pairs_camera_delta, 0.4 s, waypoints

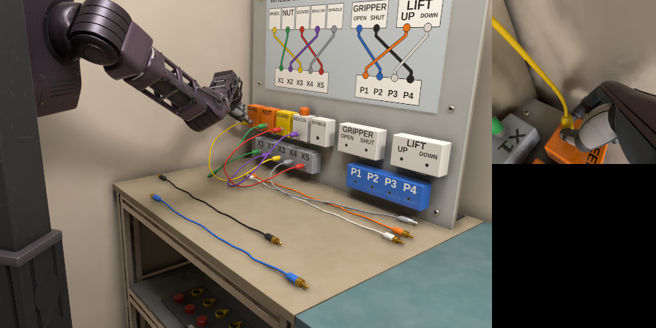R 3 -142 1423, 69 53 48, -54 -6 84, 2, tips 14 29 104, 14 49 105, 5 37 53, -9 36 47, -18 35 43. Base. Camera 408, 1 -96 -28

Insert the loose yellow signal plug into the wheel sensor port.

position x=+7 y=+0 z=+1 rotation rx=+0.0 ry=+0.2 rz=-0.1 grip=-2 thumb thumb_x=+2 thumb_y=+26 thumb_z=-12 index index_x=+4 index_y=-27 index_z=-14 middle middle_x=+0 middle_y=+0 middle_z=+0 ring ring_x=+0 ring_y=+0 ring_z=+0 little little_x=+0 little_y=+0 little_z=+0 | base forward=+0 left=+0 turn_left=+0.0
